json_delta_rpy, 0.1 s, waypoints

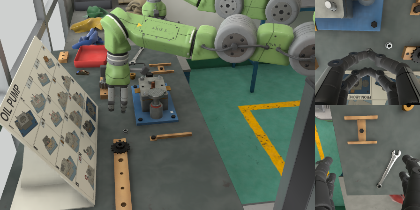R 445 -432 111, 0 0 -100, 100 1 0, 126, tips 18 -74 147, 18 74 146, -18 74 147, -18 -75 147. L 610 -19 60, 9 1 -100, -1 100 1, 0, tips 18 8 144, 18 -6 145, -18 -4 145, -18 6 145. Base. Camera 584 834 606, -10 -84 -54, -99 12 -2

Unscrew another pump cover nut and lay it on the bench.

{"right": {"position": {"x": -0.4, "y": -0.6, "z": 0.0}, "thumb": {"thumb_x": 0.0, "thumb_y": -0.2, "thumb_z": -0.9}, "index": {"index_x": 0.0, "index_y": -0.4, "index_z": 0.2}, "middle": {"middle_x": 0.0, "middle_y": 0.9, "middle_z": 0.2}, "ring": {"ring_x": 0.0, "ring_y": 0.1, "ring_z": 0.1}}, "left": {"position": {"x": -1.4, "y": -1.9, "z": -36.6}, "rotation": {"roll": -0.1, "pitch": -0.5, "yaw": -0.5}, "thumb": {"thumb_x": 0.1, "thumb_y": -18.5, "thumb_z": -10.4}, "index": {"index_x": 0.0, "index_y": 29.2, "index_z": -19.0}, "middle": {"middle_x": 0.0, "middle_y": 29.1, "middle_z": -19.8}, "ring": {"ring_x": 0.0, "ring_y": -29.9, "ring_z": -19.4}}, "base": {"forward": 0.1, "left": 0.1, "turn_left": 0.0}}
